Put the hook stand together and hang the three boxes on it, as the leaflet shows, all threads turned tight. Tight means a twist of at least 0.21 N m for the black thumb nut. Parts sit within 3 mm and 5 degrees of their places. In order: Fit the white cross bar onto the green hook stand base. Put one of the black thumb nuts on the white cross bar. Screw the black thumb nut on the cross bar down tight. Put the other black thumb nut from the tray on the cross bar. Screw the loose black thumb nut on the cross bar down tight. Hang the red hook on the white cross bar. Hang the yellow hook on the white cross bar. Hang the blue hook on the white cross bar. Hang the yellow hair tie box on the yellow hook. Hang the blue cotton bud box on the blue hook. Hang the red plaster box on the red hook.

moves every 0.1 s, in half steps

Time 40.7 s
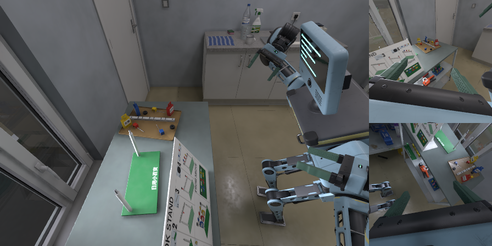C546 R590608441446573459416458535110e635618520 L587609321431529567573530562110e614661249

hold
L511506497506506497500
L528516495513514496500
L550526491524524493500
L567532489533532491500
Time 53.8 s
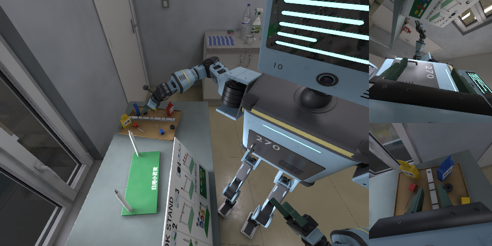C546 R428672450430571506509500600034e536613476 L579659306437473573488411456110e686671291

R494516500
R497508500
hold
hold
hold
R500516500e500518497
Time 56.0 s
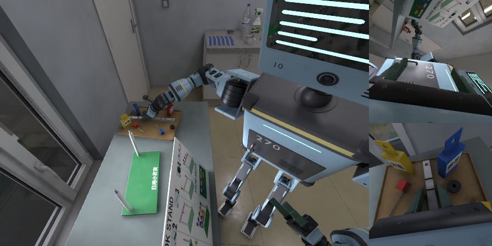C546 R424690450429570506508499600034e530623473 L579659306437473573488411456110e686671291

hold
R500500500
R500500500500500500466
hold
hold
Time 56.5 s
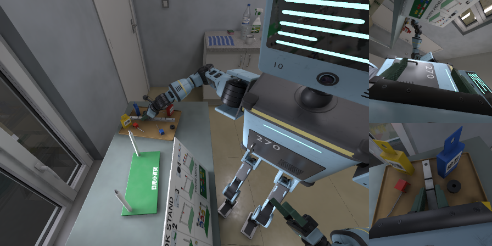C546 R424690451429570506508499600020e530623473 L579659306437473573488411456110e686671291

hold
hold
hold
R501476499
R500450497
R499426490499498499500
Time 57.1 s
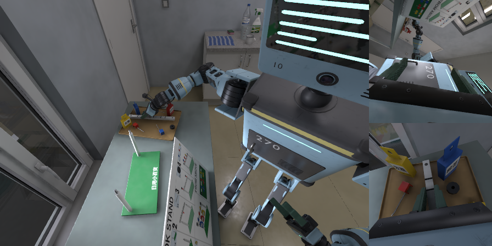C546 R424686451429570506508500600020e530620474 L579659306437473573488411456110e686671292

R496408482500494500500
R492394466500486500500e497454506
R490390449500478500500
R489392436500470500500
R489396425500462500500e480458497
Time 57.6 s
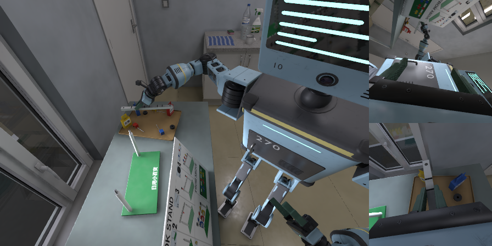C546 R422660442429570497495500600020e530606476 L579659306437473573488411456110e686671291

R491404415500454500500e479472495
R495410408500446500500e469482491
R498420405500440500500e461492488
R502426404500436500500e451502483
R505434404499434499500e444510479
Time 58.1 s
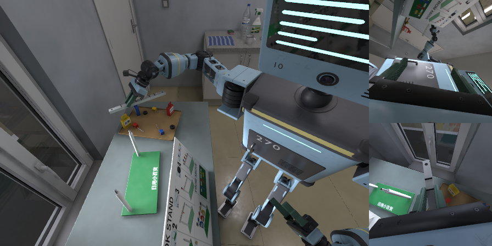C546 R420635418439570464449499586020e521602473 L579659306437473573488411456110e686671291

R508440401499432499500e434510472
R512448400500434500500e427504464
R515452394500436500500e422498456
R518458386500438500500e421494449
R524466380500442500500e418492440
